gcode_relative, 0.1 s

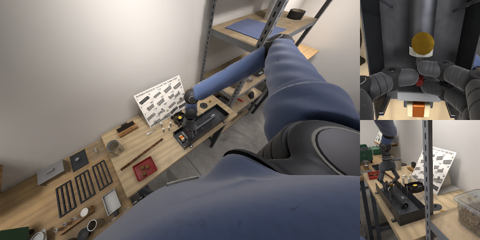R 513 -280 896, -1 1 -100, -97 -22 1, 0, tips 0 -14 158, 15 6 158, -15 12 160. Base. Head -24 55. Camera 123 -37 1727, 52 -23 -82, -41 -91 0

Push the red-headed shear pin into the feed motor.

G91 G1 X0.1 Y0.2 Z-2.1 A0.0 B0.0 C0.0 S0.0
